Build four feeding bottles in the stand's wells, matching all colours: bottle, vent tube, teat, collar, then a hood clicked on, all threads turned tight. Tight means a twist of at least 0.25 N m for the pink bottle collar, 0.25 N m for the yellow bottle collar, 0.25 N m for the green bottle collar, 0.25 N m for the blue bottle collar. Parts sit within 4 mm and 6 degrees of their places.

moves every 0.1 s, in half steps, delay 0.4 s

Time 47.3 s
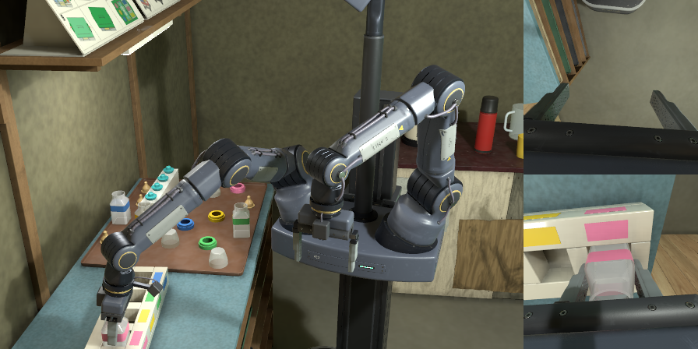C524 R411730528484599500497500400054e479636567 L533680525500600500593500464110e596593563

hold
R502484502
R502462502
R503434506500498500500
R500410514500496500500
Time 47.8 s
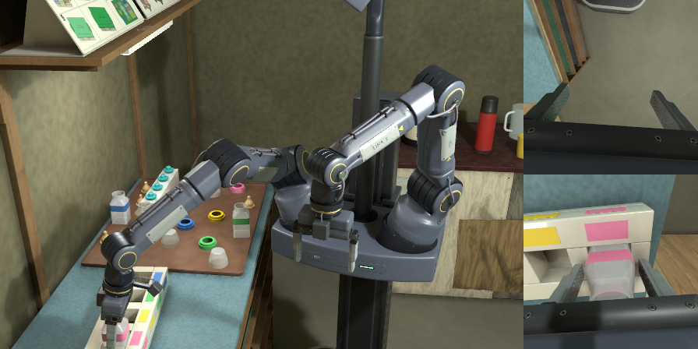C524 R411730528484599500497500400074e479636567 L533680525500600500593500464110e596593563

R500410538500492500500
R497438571502486498500
R495464598501482496500e499442549
R494484610501480496500
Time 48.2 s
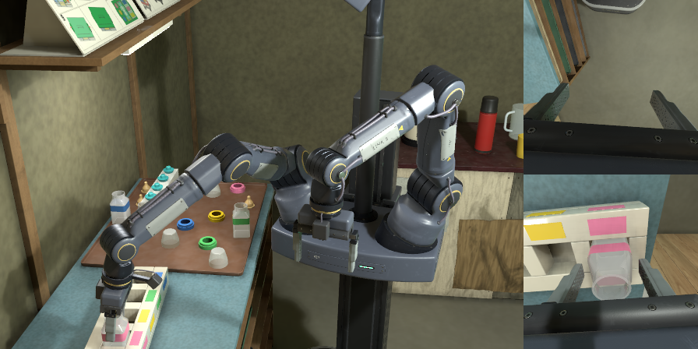C524 R411723529484599500497500400074e480631569 L533680525500600500593500464110e596593563

R495496612500480498500
R495498612502480498500
R495498612501480496500
R494498610501480496500
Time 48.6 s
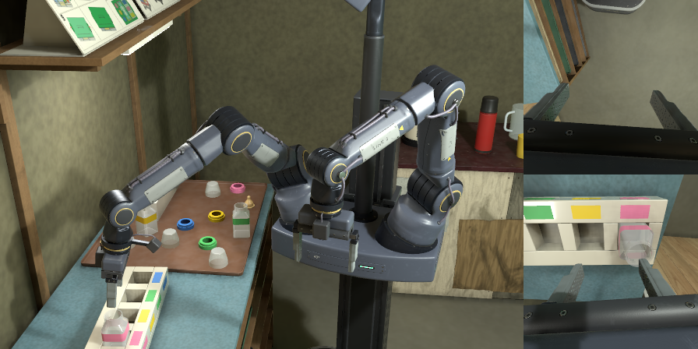C524 R410709542486599499507500400074e481618578 L533680525500600500593500464110e596593563

R494498610501480496500
R495496612501480496500
R495496614502480498500
R496496610502480498500
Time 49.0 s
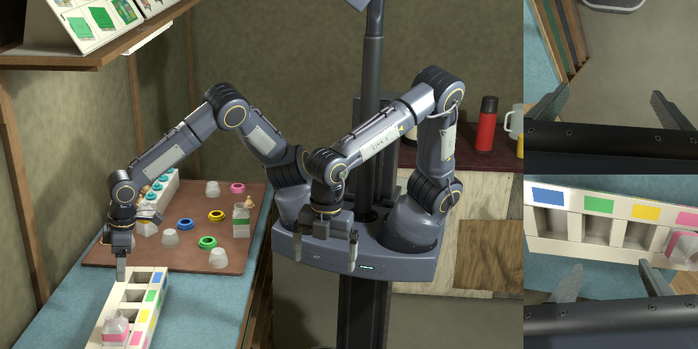C524 R409708563488599498520500402074e477608592 L533680525500600500593500464110e596593563

R495498612504480497500
R494498610503480495500
R496498608501480496500
R495496612502480498500e486500541
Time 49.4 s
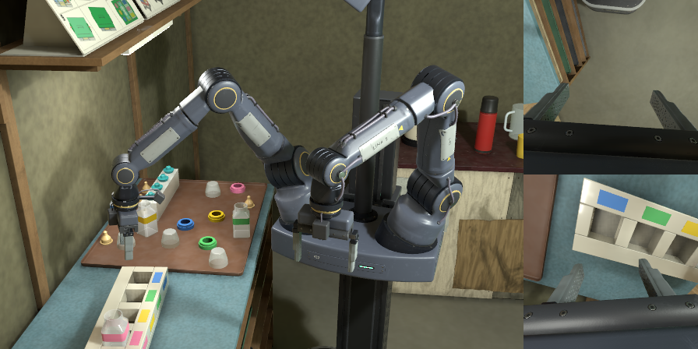C524 R407708590491600496537500407074e473602606 L533680525500600500593500464110e596593563

R495496612502480498500e485502535
R494498610504480497500
R494498610504480497500
R495496614502478498500
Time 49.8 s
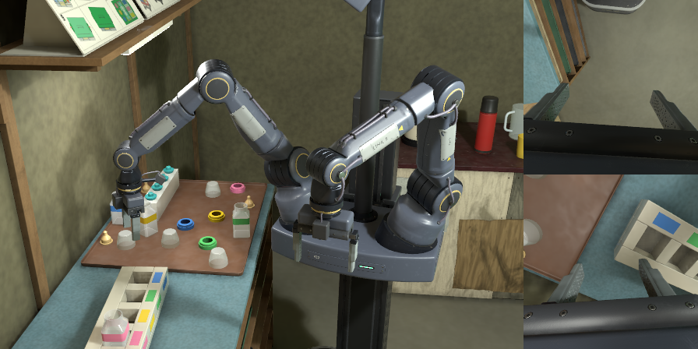C524 R405708614495600497551500414074e470600618 L533680525500600500593500464110e596593563

R495496614502478498500
R495498614504480497500
R495504612504482497500
R494510610502484500500
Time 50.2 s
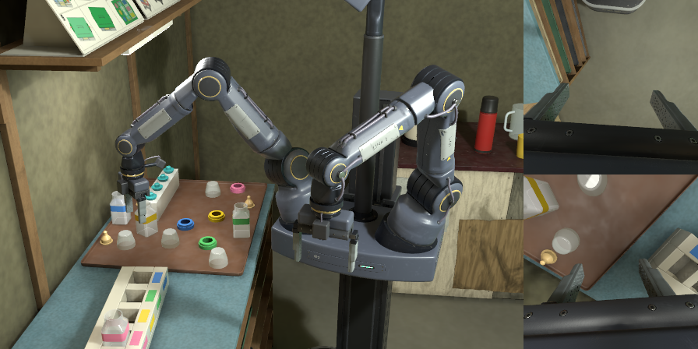C524 R404708635497600498561500421074e466601626 L533680525500600500593500464110e596593563

R496520592502488500500
R498530557502494500500
R500528526
R501512510
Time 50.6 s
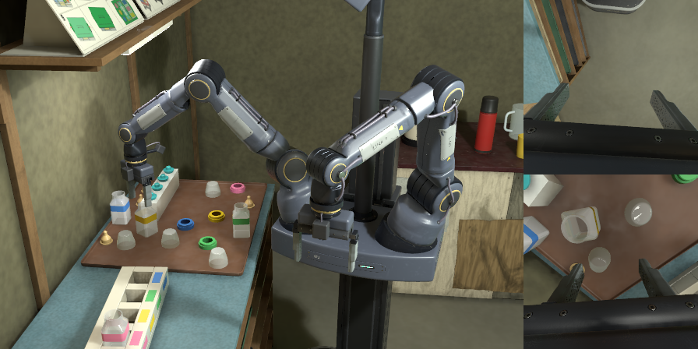C524 R402708662499600499574500432074e461605634 L533680525500600500593500464110e596593563

R503500504
hold
hold
R502520500
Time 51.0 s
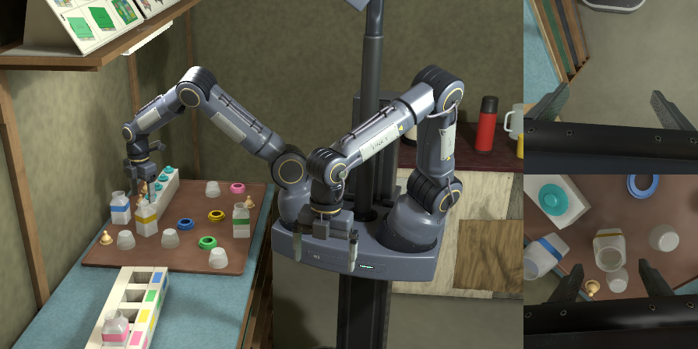C524 R401714676500600500578500437074e455612639 L533680525500600500593500464110e596593563

R504544499
R504566499500498500500
R502578500e466544501
R502566502e470542501
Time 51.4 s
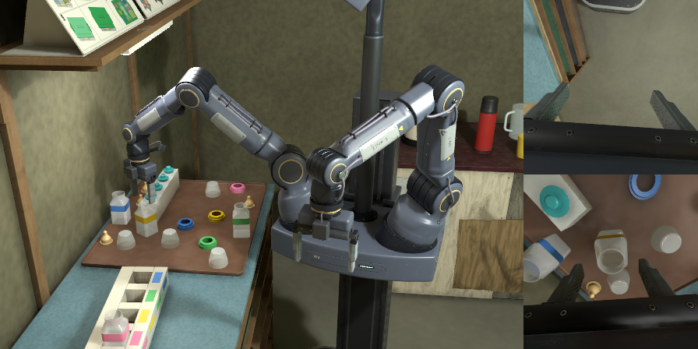C524 R401714676500600500577500437074e455612639 L533680525500600500593500464110e596593563

R502542500
R502518502
R504504501
R502498502
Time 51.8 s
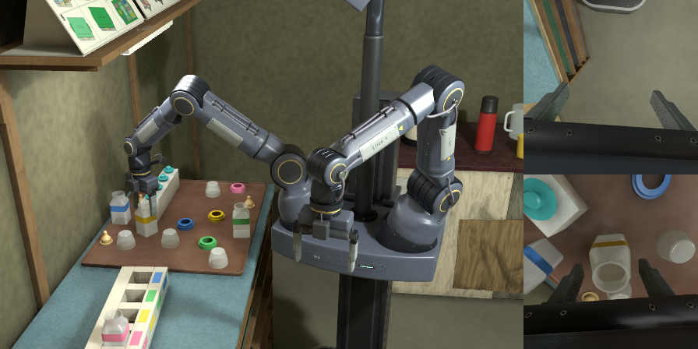C524 R401728676500600500578500437074e449619639 L533680525500600500593500464110e595593563

hold
hold
hold
R502498502498500500477
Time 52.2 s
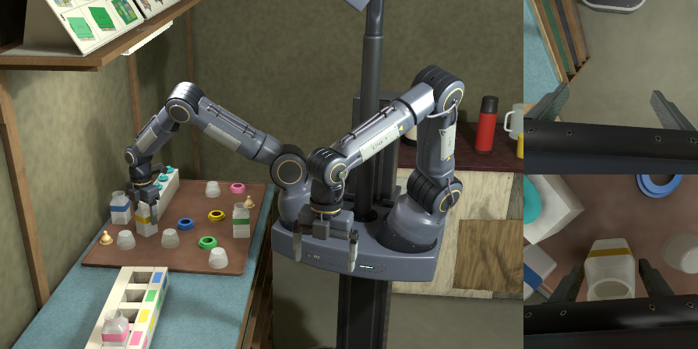C524 R401734676500600500578500437074e447622640 L533680525500600500593500464110e596593563

hold
hold
hold
hold
hold
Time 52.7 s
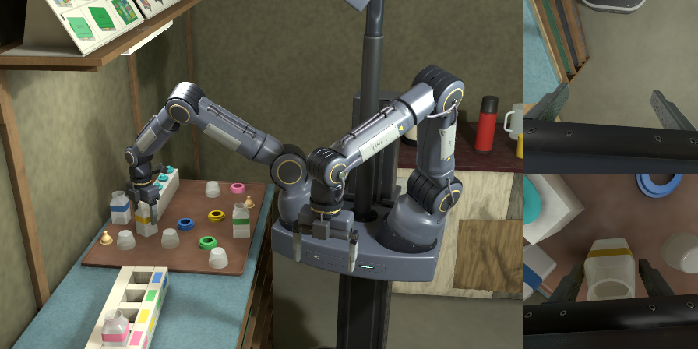C524 R401734676500600500578500437074e447622640 L533680525500600500593500464110e596593563

R502496500
R502494500
R502480500500500500496
R504460499
R506440483500498500500
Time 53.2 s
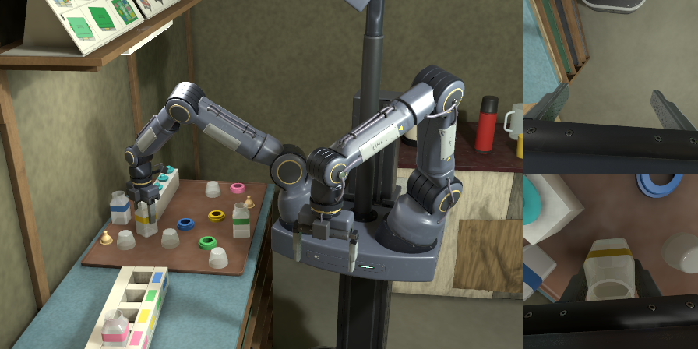C524 R401734676500600500578500437054e447622640 L533680525500600500593500464110e596593563

R507428454500492500500
R507432426500488500500
R510446407500486500500
R511462401500484500500
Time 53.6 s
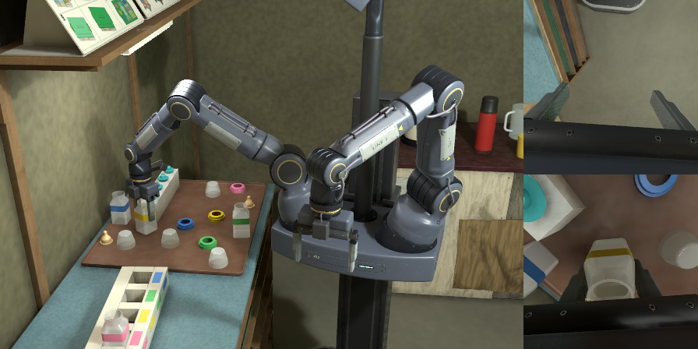C524 R401730675500600500578500437054e448620639 L532680525500600500593500464110e596593563

R510470395500484500500
R510478393500484500500
R512484395500484500500
R512486393500482500500e519488465
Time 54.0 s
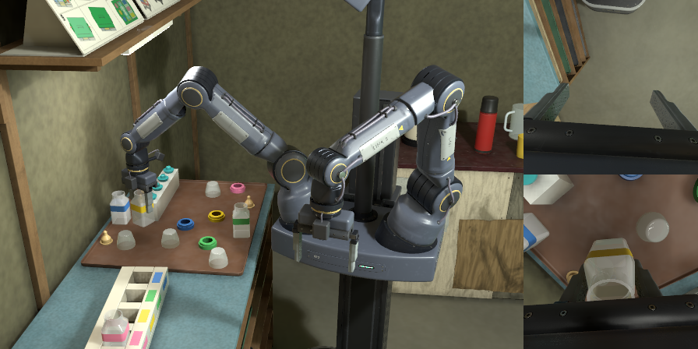C524 R402716661500600500583500444054e457609634 L533680525500600500593500464110e596593563

R512488391500482500500e516492461
R512492391500484500500
R512494395500484500500
R512496391498484500500
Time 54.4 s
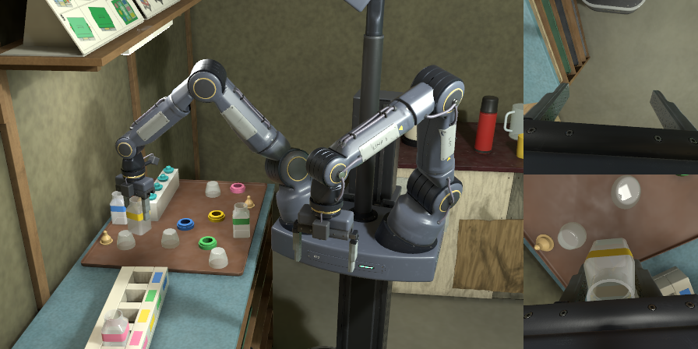C524 R404712638500600500589501454054e464603627 L533680525500600500593500464110e595593563

R512496389498484500500
R512496391500482500500
R512496393500484500500
R512496391498484500500
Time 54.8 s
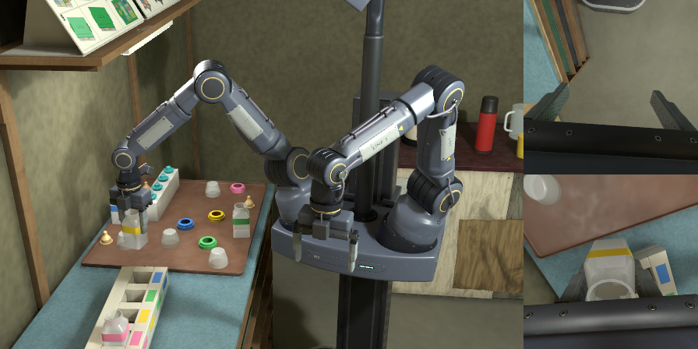C524 R406710615500600501594501466054e467602619 L533680525500600500593500464110e595593563

R510494391498482500500
R510496393500482500500
R512498395500484500500
R512502393500486500500e503534439
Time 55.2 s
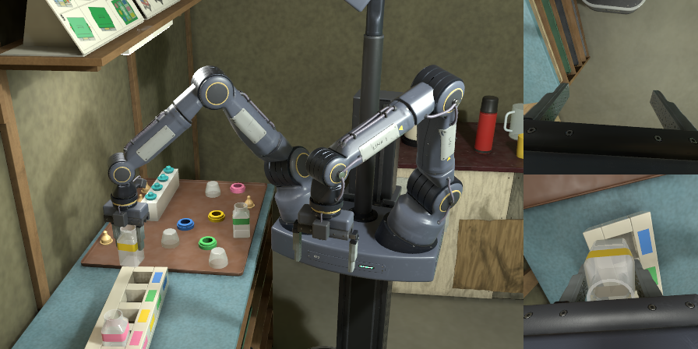C524 R408710594500600501597500476054e468604611 L533680525500600500593500464110e596593563

R512510395498488500500e503542437
R509522416498490500500e498544446
R505534453e493536465
R503530481e491522481
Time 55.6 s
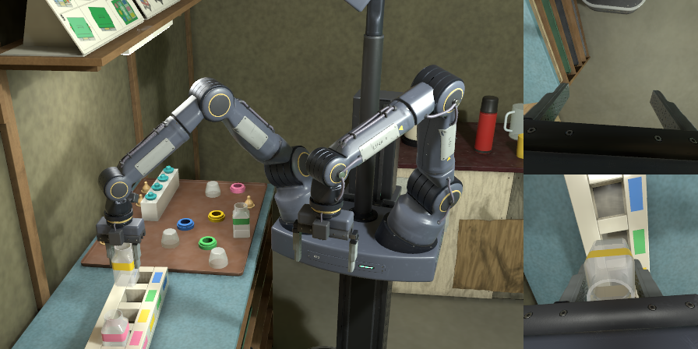C524 R410709570500600501599500489054e468609600 L533680525500600500593500464110e596593563

Re495510493
R502500500
hold
hold
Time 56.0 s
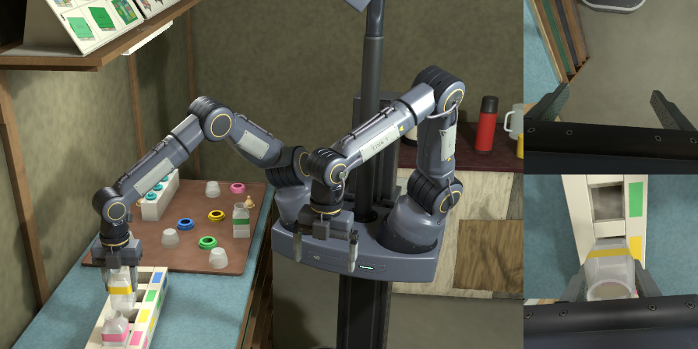C524 R412713550500600500600500497054e468617589 L533680525500600500593500464110e596593563

R505506503
R505516503
R504520501
R502522502
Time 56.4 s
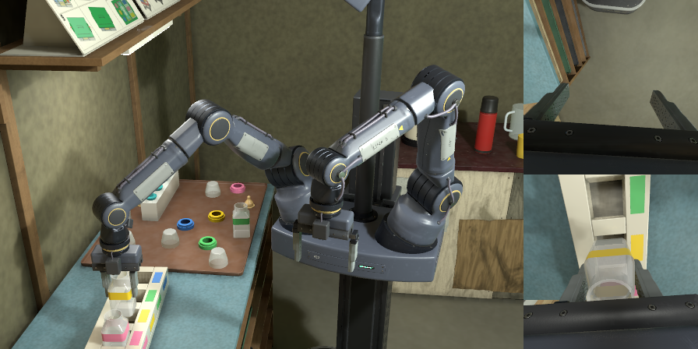C524 R412716549500600500600500497054e467618588 L533680525500600500593500464110e596593563

R502532502500500502500
R502544502
R502542500
R502530502500500500500
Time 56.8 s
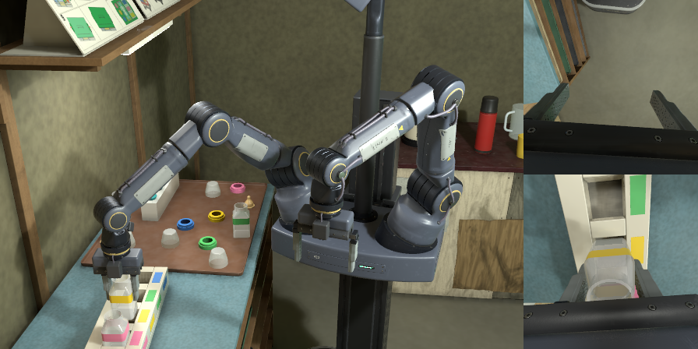C524 R412719549500600500600500497054e467619588 L533680525500600500593500464110e596593563

R502516502
hold
hold
hold
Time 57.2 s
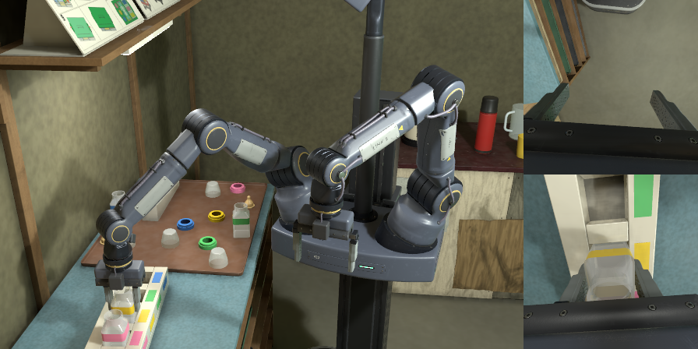C524 R412728549499600500600501497054e465623586 L533680525500600500593500464110e596593563

hold
R502496502500500500520
hold
hold
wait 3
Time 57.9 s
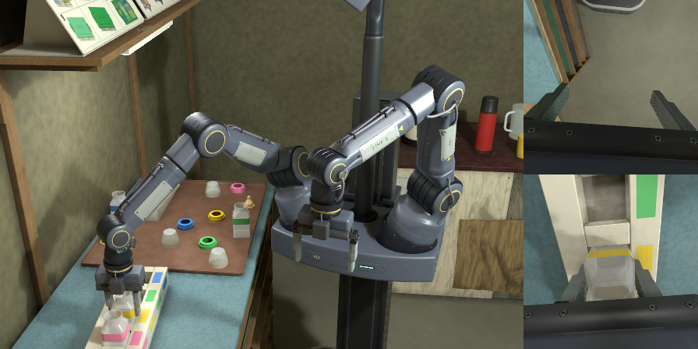C524 R412730549500600500600500497054e464625585 L533680525500600500593500464110e596593563

R502494500
R502474500
R504448501
R509420509
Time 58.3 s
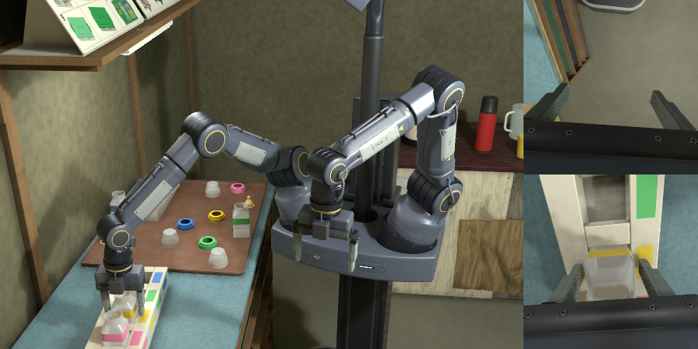C524 R412730549500600500600500497074e464625585 L533680525500600500593500464110e596593563

R519404517498500500500
R536412537496500501500
R555432556496500501500
R569452570494498501500
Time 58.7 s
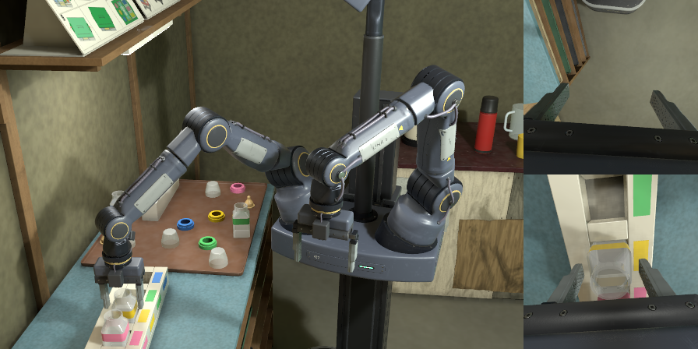C524 R412723549500600500600500497074e466622586 L533680525500600500593500464110e596593563

R574470576494498499500
R577482579494498499500
R577490579494498499500
R577496581494498499500
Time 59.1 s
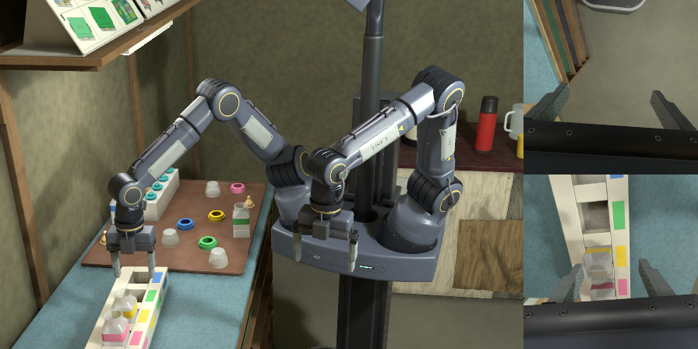C524 R421706558499600497600501497074e473606597 L533680525500600500593500464110e596593563

R577500579494500499500
R575502582496500499500
R573504584496498501500
R572504586494498501500
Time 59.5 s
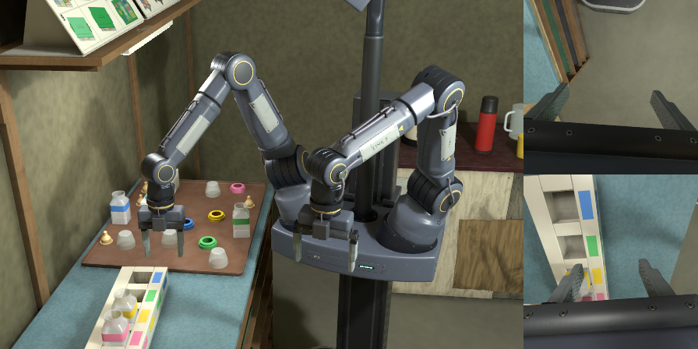C524 R437703575499600492600501499074e481594617 L533680525500600500593500464110e595593563

R568502591494498499500
R563502594494498499500
R558504592494500499500e555524623
R553504595494500499500
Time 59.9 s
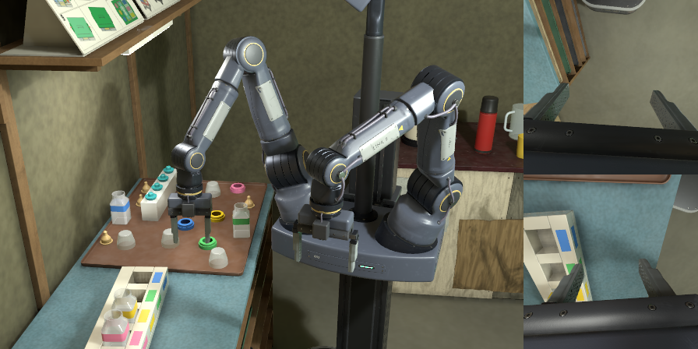C524 R453704593499599487600501500074e488589638 L533680525500600500593500464110e595593563

R548502600496498499500
R542502605496498501500
R536502606496498501500
R528502607494500499500
